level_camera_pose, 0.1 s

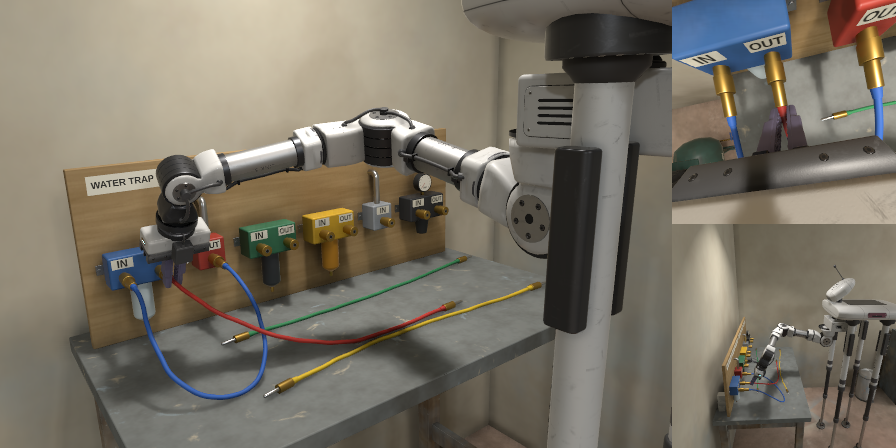R -319 336 968, -26 89 38, 82 0 58, 9. Base. Camera 488, -1 24 97, 100 4 0
R420584492474589538582500558009 B500500500

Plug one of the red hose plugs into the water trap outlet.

R420584492473589538582500558034
